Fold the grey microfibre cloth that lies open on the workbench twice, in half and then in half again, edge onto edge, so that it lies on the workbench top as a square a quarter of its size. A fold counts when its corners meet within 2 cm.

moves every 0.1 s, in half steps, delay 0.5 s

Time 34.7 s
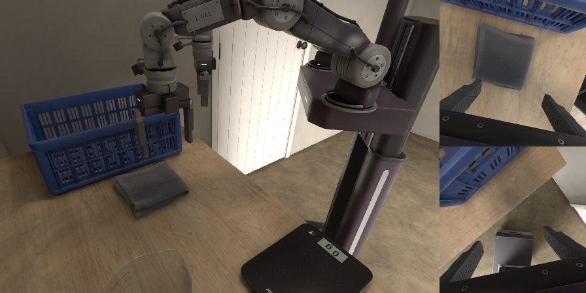C532 R486592475500600500483500599110e546511496 L469591390500600499580500560110e530511407

hold
hold
hold
hold
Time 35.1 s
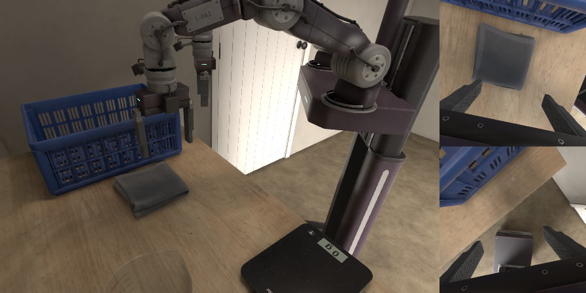C532 R486592475500600500483500599110e546511496 L469591390500600500580500560110e530511407

done
